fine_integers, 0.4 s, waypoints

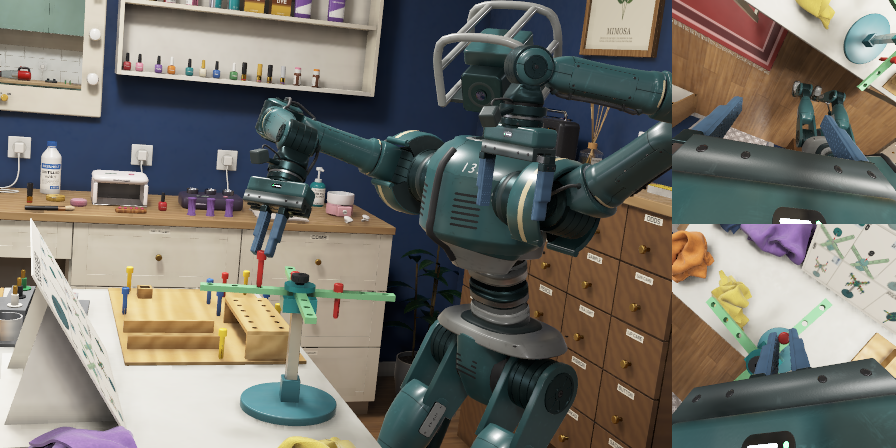R 536 23 283, 41 30 -86, 58 -81 -1, 15. L 297 349 418, 0 0 -100, 0 -100 0, 110. Base. Camera 1264 1336 603, -54 -82 -17, -84 54 10
53636,2339,28301,-27447,-8803,-7375,1510,29736,34892,41773,31412,-2,7,11000,0,0,0

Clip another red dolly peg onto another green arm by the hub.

53648,2350,27373,-27450,-8799,-7388,38,29733,34896,41771,31411,-1,10,11000,1,-2,0
